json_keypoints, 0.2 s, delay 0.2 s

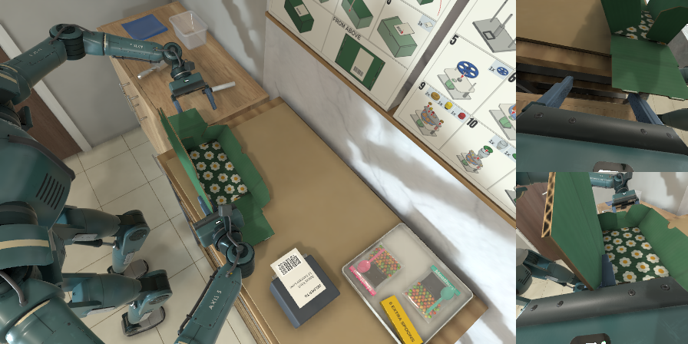R 414 -146 95, -4 96 -28, 100 5 3, 3. L 537 205 29, 4 -81 -58, -100 -4 -1, 100. Base. Camera 354 -522 815, 27 46 -85, 88 -47 2
{"right": {"points": [419.2, -261.5, 127.8, 403.1, -146.8, 94.4, 425.7, -145.7, 95.0]}, "left": {"points": [531.9, 303.1, 98.1, 476.4, 202.9, 28.1, 596.7, 207.8, 29.3]}, "base": [0.0, 0.0, 0.000]}

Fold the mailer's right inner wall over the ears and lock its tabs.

{"right": {"points": [418.9, -254.4, 124.8, 404.4, -141.6, 85.1, 424.4, -140.6, 85.6]}, "left": {"points": [540.3, 277.6, 123.9, 482.8, 182.7, 48.3, 603.0, 181.1, 54.7]}, "base": [-0.1, -0.2, 0.000]}
